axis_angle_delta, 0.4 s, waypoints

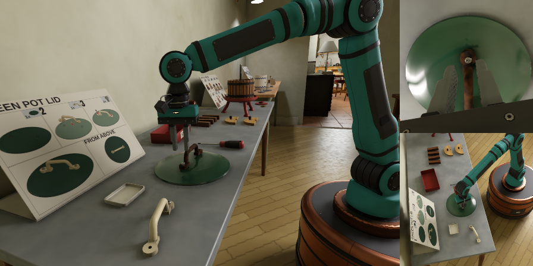R 813 -69 102, 0 1 -100, 90 -45 0, 25. Camera 924 527 319, -27 -92 -28, -96 29 -5

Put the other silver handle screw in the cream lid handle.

position: -0.4 -1.0 -0.9; rotation: -0.02 0.02 -1.00 11.9
